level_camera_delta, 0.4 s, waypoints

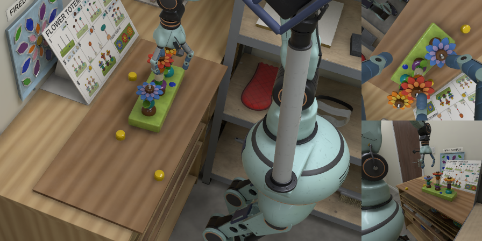R 44 1111 1232, 1 100 1, -99 0 16, 82, tips 0 -55 147, 40 23 147, -39 23 146. Base. Camera 1378, 6 74 67, 100 -8 0

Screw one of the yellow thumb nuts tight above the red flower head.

R496561396499471501469t500517500i486492500m512492500 B500500500
